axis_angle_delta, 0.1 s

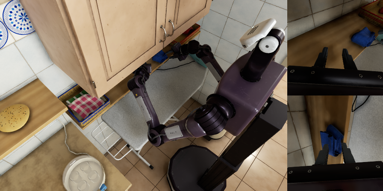R 576 -183 1185, 72 11 -68, -67 -13 -73, 32. L 631 30 1221, 60 -62 -50, -72 -70 0, 35. Base. Camera -4 674 2140, 41 -42 -81, -73 -68 -2

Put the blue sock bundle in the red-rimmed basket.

right position: -0.6 -0.1 0.3; rotation: 0.03 -1.00 0.03 3.1; gripper: 3.4
left position: 0.0 -0.1 0.0
base: 0.0 0.0 0.0
